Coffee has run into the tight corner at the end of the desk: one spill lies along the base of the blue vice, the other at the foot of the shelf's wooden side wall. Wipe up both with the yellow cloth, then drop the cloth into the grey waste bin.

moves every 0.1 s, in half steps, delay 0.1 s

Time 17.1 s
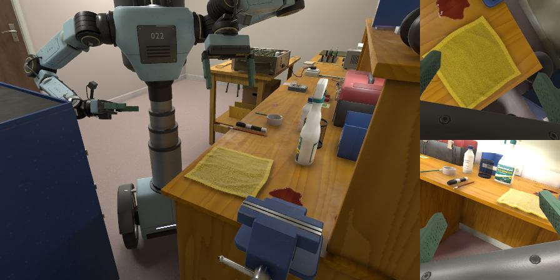C528 R428579466600496494493458410110e320554514 L515542409511588453404498473110e565488483

hold
hold
hold
R500502500 L500502500
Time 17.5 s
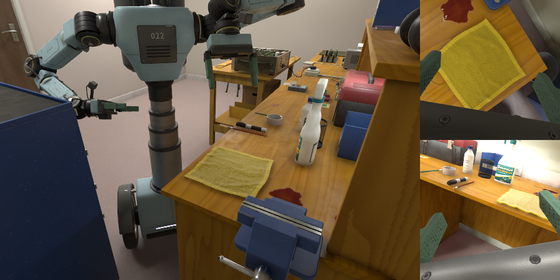C528 R428579466600496494493458410110e320554514 L516541409513588454403500474110e565487484

R500510500e500510500 L500510500e500510500
R500520500e500522500 L500522500e500520500
R500530500e498532499 L499532502e500532500
R500540500e498540499 L499538502e500540500
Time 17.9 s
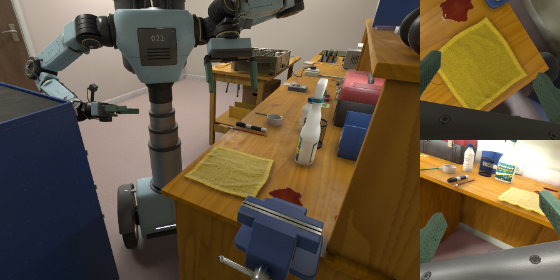C528 R428582466600496494493458410110e320556514 L516545409513588454403500474110e565490484

R500548500e503546500 L500546500e500546500
R500556500e506550502 L501554498e501548498
R500550500e504546501 L500550500e501546498
R500542500e500542500 L500544500e500542500
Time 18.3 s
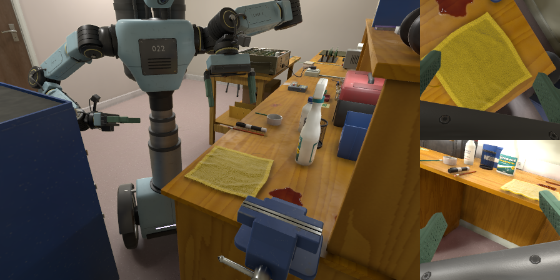C528 R428593466600496494493458410110e320566515 L516555409512588454403500474110e565499484

R500540500e498542499 L500542500e500542500
R500542500e498542499 L500542500e500544500
R500544500e500542500 L500542500e500542500
R500540500e500542500 L500540500e500540500
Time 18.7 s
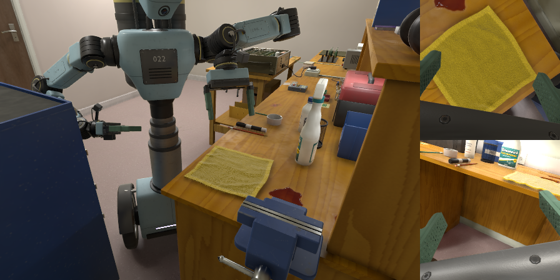C528 R428602466600496494493458410110e320575515 L516564409512588454403500474110e565508484

R500540500e500542500 L500542500e500542500
R500542500e500542500 L500542500e500544500
R500544500e500542500 L500544500e500542500
R500544500e501542498 L500542500e500542500
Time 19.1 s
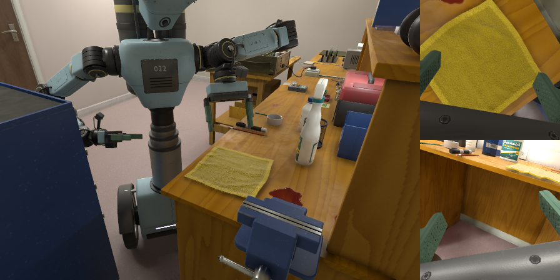C528 R428611466600496494493458410110e320585515 L516574409512588453403500474110e565518484

R500538500e498540499 L500538500e500540500
R500540500e498542499 L500540500e502542501
R500546500e500544500 L500546500e500544500
R500544500e500544500 L500544500e500542500
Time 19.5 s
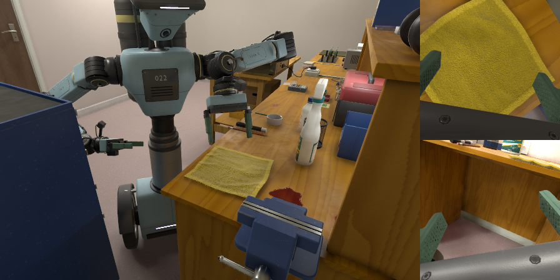C528 R428621466600496494493458410110e320594514 L516583409512588453403500474110e565527484

R500542500e500542500 L500542500e500542500
R500540500e500540500 L500540500e500542500
R500536500e498538499 L500536500e502538501
R500528500e495534496 L500528500e500534503
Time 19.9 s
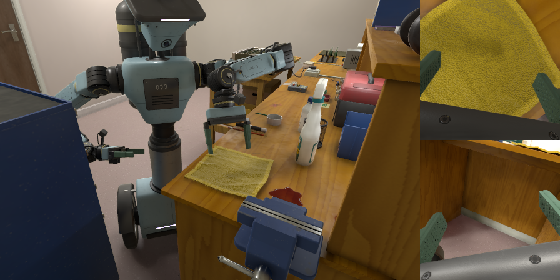C528 R428630466600496494493458410110e320603515 L516592409512588454403500474110e565536484

R500518500e497522497 L500518500e500524503
Re498510499
hold
hold
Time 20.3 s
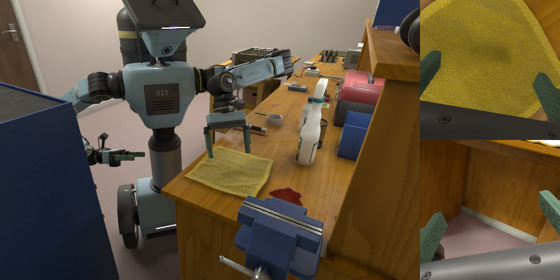C528 R428633466600496494493458410110e320608514 L516595409512588453403500474110e565541484

hold
L504516498503500500487
L505532497504500501469
L508544494507500504500
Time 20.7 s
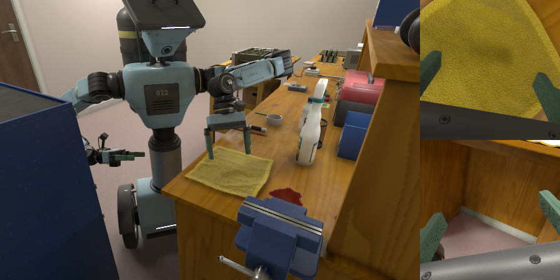C528 R428633466600496494493458410110e320608514 L516596409513588454403500474109e565541484

L508546494509500502483
L505538497507500501500
L501526498
L500520500
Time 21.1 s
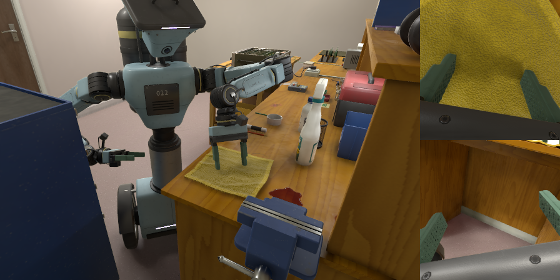C528 R428633466600496494493458410110e320608514 L518605407511591459403500474077e565546482

L500518500
L500512500
hold
hold
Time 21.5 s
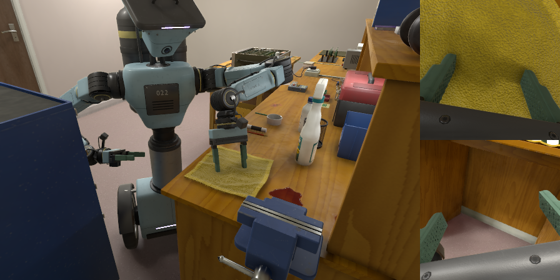C528 R428633467600496494493458410110e320608514 L518607407511590459403500474077e565547481

L502508501500500500490
L502506501498500499490
L502506501498498499490
L500506500498498499490
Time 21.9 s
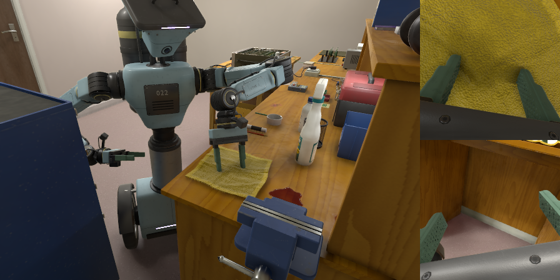C528 R428633466600496494493458410110e320608514 L518607407511590457403499474061e566547482

L500506500498500499490
L502506501498500499490
L502506501498500499490
L502506501498500499490
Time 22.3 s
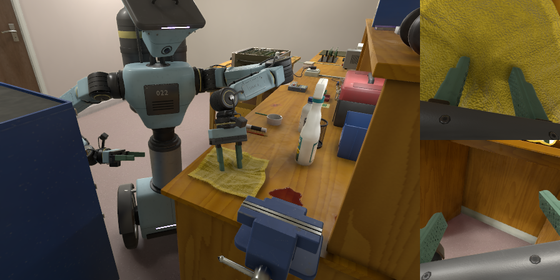C528 R428633466600496494493458410110e320608514 L518607407512589456404499474042e566547482

L502506501498500499490
L502506501498500499490
L502506501498500499490
L502506501498500499490
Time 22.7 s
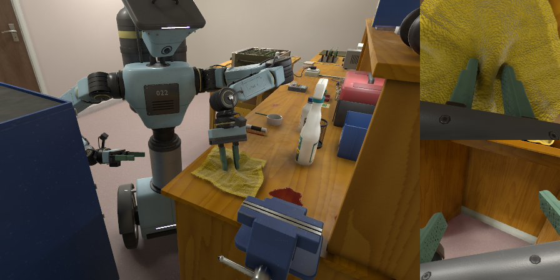C528 R428633466600496494493458410110e320608514 L518607407512588454404500474022e566547482

L502506501498500499490
L502506501498500499491
L502506501500500500494
hold
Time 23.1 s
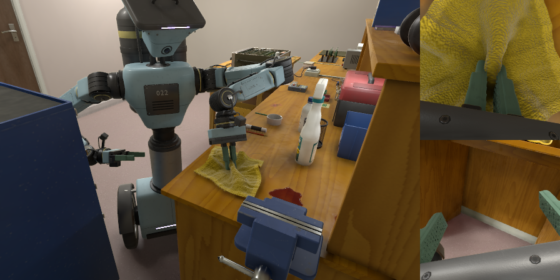C528 R428633466600496494493458410110e320608514 L518607407513587452403500474005e566547482

hold
L512506489498496499500e497496497
L526506478497492497500
L540504463495490496490
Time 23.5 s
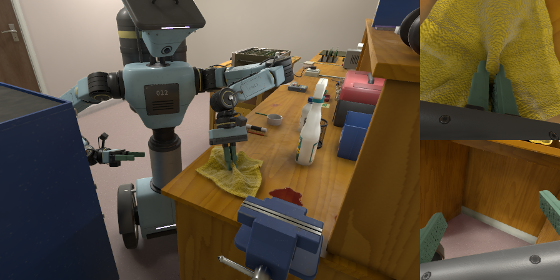C528 R428633466600496494493458410110e320608514 L519607406514586451404500472005e566547482

L551504454493488496500
L555502449490486497500
L556502450491486495500
L557502449491486495500
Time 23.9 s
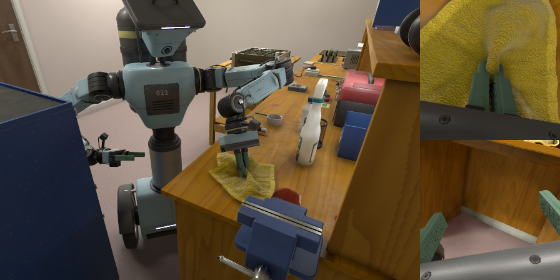C528 R428633466600496494493458410110e320608514 L529607397520583448407500464004e566549482

L557500449491486495500
L556500453489484494500
L555500455488484493500e492504488
L554500459488486493500e492504488
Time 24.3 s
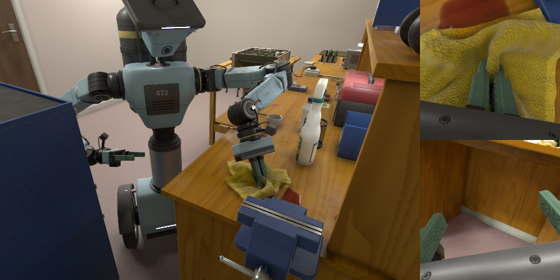C528 R428633466600496494493458410110e320608514 L541606386528578445411500455004e565551479

L556500463488486493500e493508489
L556500463485484493500e493510489
L556500463486486491500
L552500462488488493500
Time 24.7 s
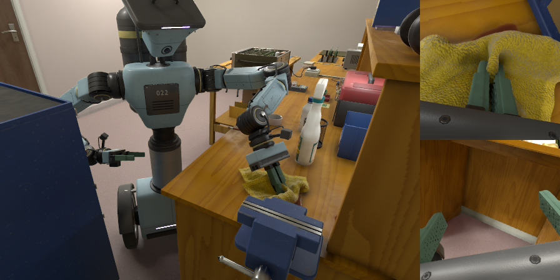C528 R428633466600496494493458410110e320608514 L553606378538571441416500446004e563552477

L550500461488490493500
L547500456488496493500
L542500455489500491500
L534500461492500494500
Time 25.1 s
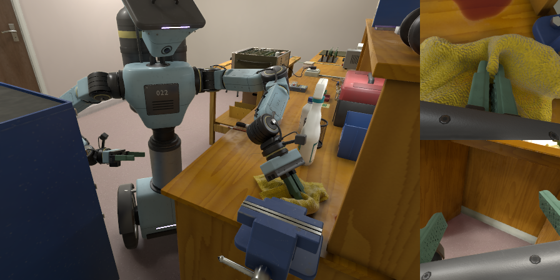C528 R428633466600496494493458410110e320608514 L563606369544564437418500442004e561555474

L525500469494500495500
L514502483
L505502494
hold
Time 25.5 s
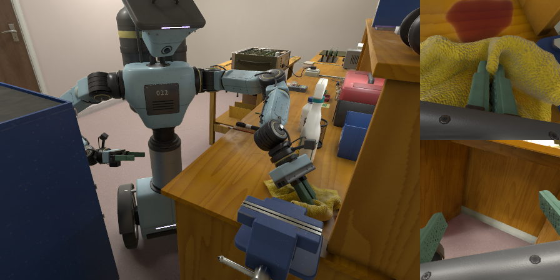C528 R428633466600496494493458410110e320608514 L568606364546560435418500443004e559558471

hold
L516500493495496496500
L532500483492490494500
L545502477488486493500
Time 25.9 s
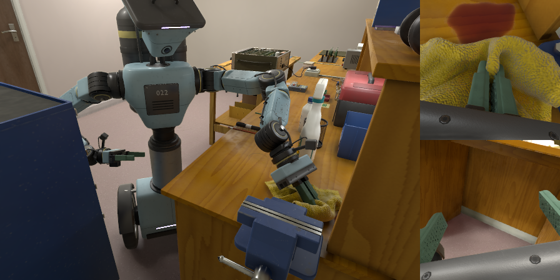C528 R428633466600496494493458410110e320608514 L570606363548558435419501441004e559558471

L549500475488484493500
L549500475491486492500
L546500476494488492500
L545500477494490492500
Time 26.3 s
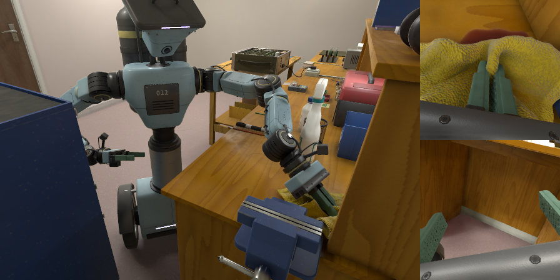C528 R428633466600496494493458410110e320608514 L580606358557551436425500433004e554562467

L545500477494490495500
L540500476495490496500
L533500475497492497500
L512500473497502497500
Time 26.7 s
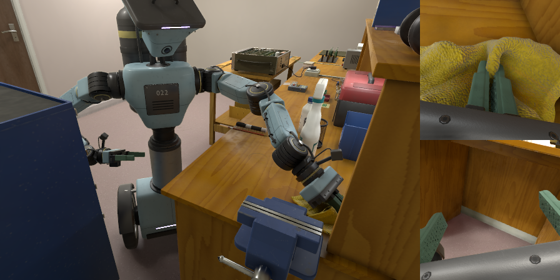C528 R428633466600496493493458410110e320608514 L589606353563547438430500429004e547568461

L489500473497510497500
L473500473498514499500
L468496473500516500500
L471478482498516499500
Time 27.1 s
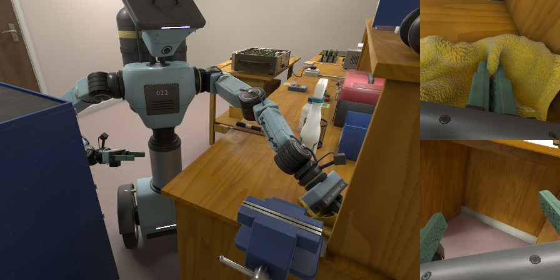C528 R428633466600496494493458410110e320608514 L587606347559545433425500434004e540571457

L481456495495512496500
L489428504493508496500e544448526
L491410508491508495500e543438530
L494404511491508492500
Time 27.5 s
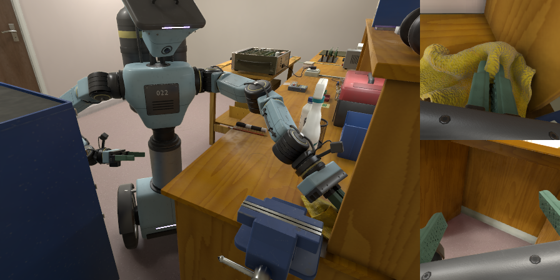C528 R428633466600496494493458410110e320608514 L582594346555541427420500440004e545565460

L495416509491508492500
L497462487491512495500
L501512467493514496500
L499546466495512496500
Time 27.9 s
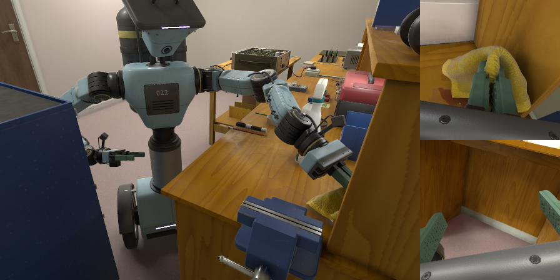C528 R428633466600496494493458410110e320608514 L582581346551534421416500446004e550557464

L498550477498508499500
L498550490503504503500
L497552495506502502500
L495550496506502502500
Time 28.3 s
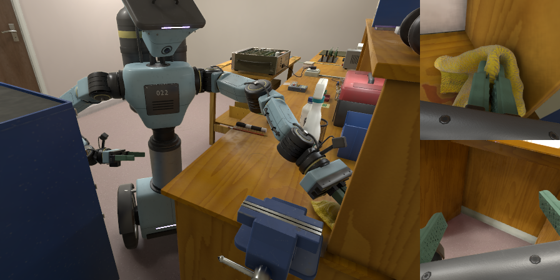C528 R428633466600496494493458410110e320608514 L581592341547534419414500450004e545565460

L494550498505504504500
L496546499505504504500
L496538499506502502500
L496524499
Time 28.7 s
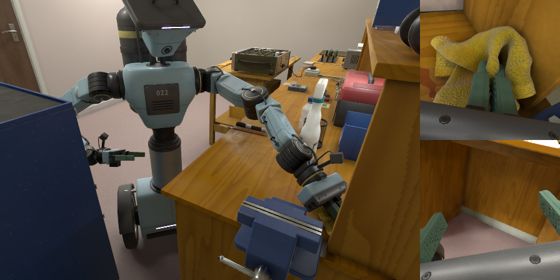C528 R428633466600496494493458410110e320608514 L581602341545538419413500451004e542571458

hold
hold
L502508501
L503508503502498501500
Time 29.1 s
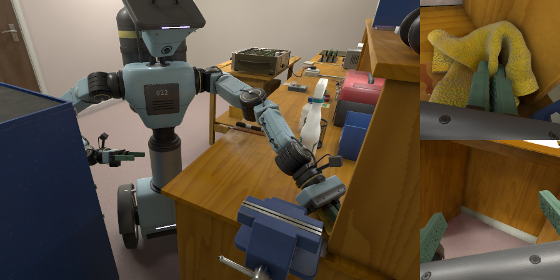C528 R428633466600496494493458410110e320608514 L580603341545538419413500451004e540572457

L514508509502492501500
L527508517500484500500
L537508525500478500500
L541508529503474500500
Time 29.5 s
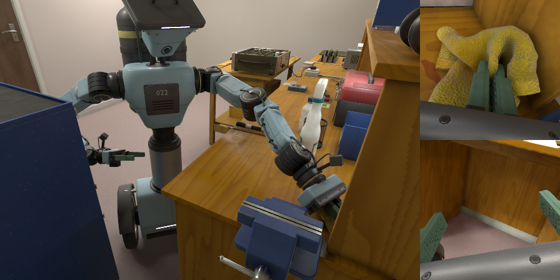C528 R428633466600496494493458410110e320608514 L583603343551538423417500445004e541572457

L543508530503474500500
L541508531502472501500
L541508536502472501500
L535508534502474501500
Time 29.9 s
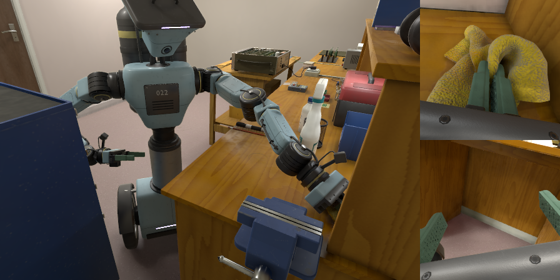C528 R428633466600496494493458410110e320608514 L591604348564539433428499431004e541572457

L522506523
L505506507
L486506489501508498500
L469508472501520498500
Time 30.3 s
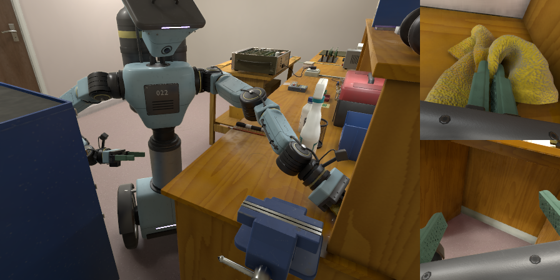C528 R428633466600496494493458410110e320608514 L594604351569539438433500426004e541572457

L458506466502526501500
L454506468502528504500
L453508469502530504500
L452508474505530504500e505490504
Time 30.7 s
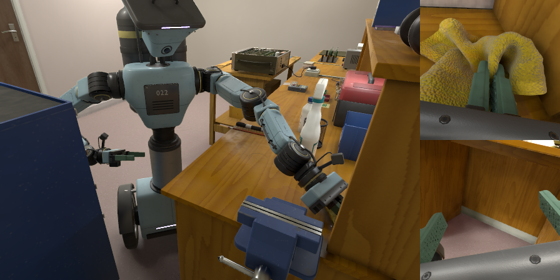C528 R428633466600496494493458410110e320608514 L585604345556539427421500439004e541572457

L448508491506526505500e527476514
L446508512508518506500
L449508528508510506500
L450510536509506505500
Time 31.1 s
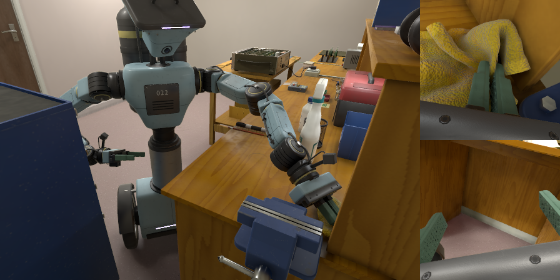C528 R428633466600496494493458410110e320608514 L575604344543543421412500452004e546568460

L451510548507502504500
L453508554506498505500
L453510557506496505500
L450510558507496504500
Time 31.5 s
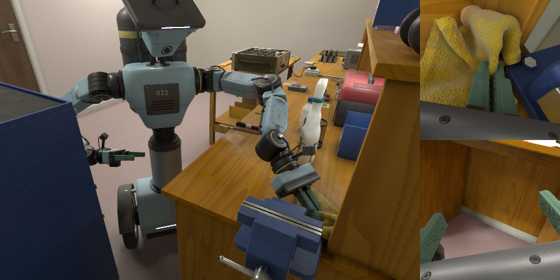C528 R428633466600496494493458410110e320608514 L565604354543547423412500452004e555562467

L450510558507496504500
L447510555507496504500
L446510554507496504500
L444506552505496504500e507482511
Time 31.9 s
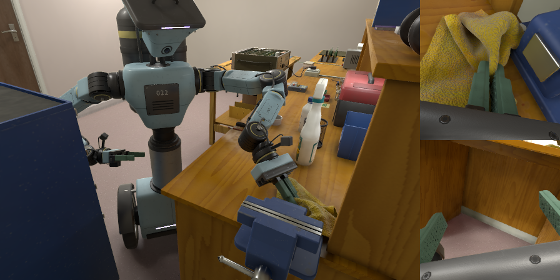C528 R428633466600496494493458410110e320608514 L554604365544550426414500449004e560558472

L448494548
L456476541
L470444527500504500500
L485414516497508497500
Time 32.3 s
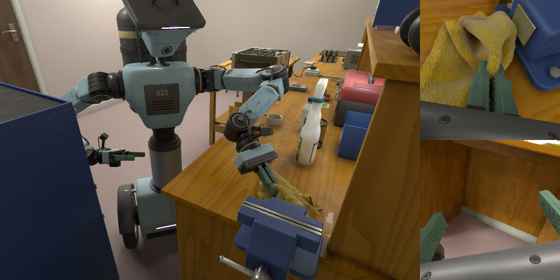C528 R428633466600496494493458410110e320608514 L544600374544552427414500448004e561554474

L491402511494510498500
L492402509493512496500
L492404509493510496500
L491410508493510496500e504460524
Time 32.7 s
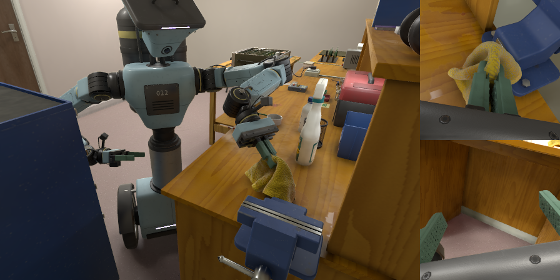C528 R428633466600496494493458410110e320608514 L542580377540547421411500455004e564546480

L493430505495508496500
L496454505497506497500
L499478502
L499492502500502500500
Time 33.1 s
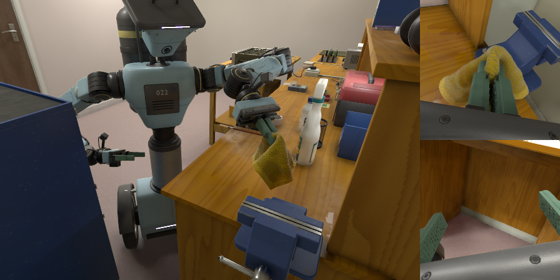C528 R428633466600496494493458410110e320608514 L541566378537544418409500459004e564540484

L498498499
hold
hold
hold
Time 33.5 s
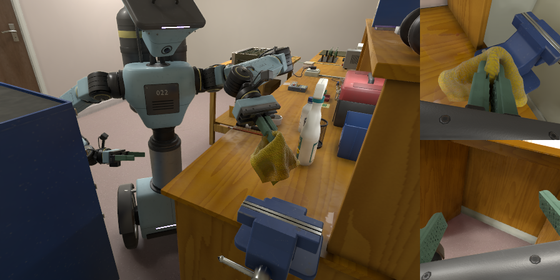C528 R428633466600496494493458410110e320608514 L541566378537544418409500459004e564539484

hold
hold
L500502500500502500500
hold
